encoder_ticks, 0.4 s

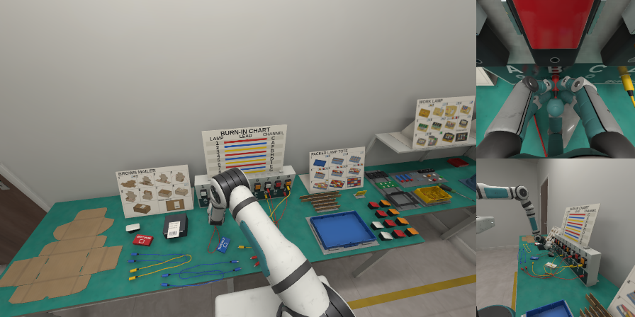R joints -24 71 93 33 -35 133, 709 204 60, 76 0 -65, -53 -58 -62, 20, tips 0 -16 147, 16 -5 147, 10 14 146, 12 -17 93, -16 -5 146. Torso joints 834. Base. Camera 27 175 1009, 76 -12 -64, -16 -99 0
1776,2851,3103,2420,1653,3557,20,0,-16,147,16,-5,147,10,14,146,12,-17,93,-16,-5,146,834,0,0,2048

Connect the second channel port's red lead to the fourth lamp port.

1763,2825,3144,2440,1631,3561,19,0,-16,146,16,-5,147,10,13,146,13,-17,93,-16,-5,147,834,0,0,2048
